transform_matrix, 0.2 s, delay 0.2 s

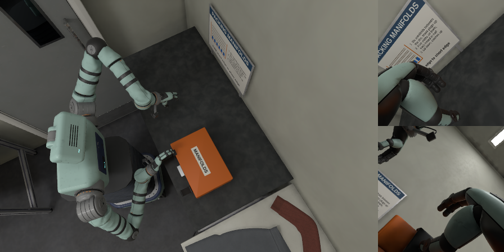R 428 -54 140, 93 30 -21, 20 6 98, 55, tips 13 5 104, 18 73 106, 3 73 105. L 494 190 221, 13 5 -99, -92 -36 -14, 44, tips 12 -11 104, 18 -68 105, 3 -68 105. Base. Camera 542 -350 1319, 1 34 -94, 97 -23 -7
right matrix: -0.312 0.198 0.929 0.428 0.950 0.065 0.305 -0.054 0.000 0.978 -0.209 0.140; gripper: 0.055; thumb: 0.013 0.005 0.104; index: 0.018 0.073 0.106; middle: 0.003 0.073 0.105
left matrix: 0.362 -0.923 0.131 0.494 -0.932 -0.359 0.046 0.190 0.005 -0.139 -0.990 0.221; gripper: 0.044; thumb: 0.012 -0.011 0.104; index: 0.018 -0.068 0.105; middle: 0.003 -0.068 0.105
base: 0.000 0.000 0.000

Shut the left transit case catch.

right matrix: -0.311 0.198 0.929 0.433 0.950 0.064 0.305 -0.053 0.001 0.978 -0.209 0.142; thumb: 0.012 0.005 0.105; index: 0.018 0.073 0.105
left matrix: 0.362 -0.923 0.130 0.494 -0.932 -0.359 0.047 0.190 0.004 -0.138 -0.990 0.221; middle: 0.004 -0.067 0.105
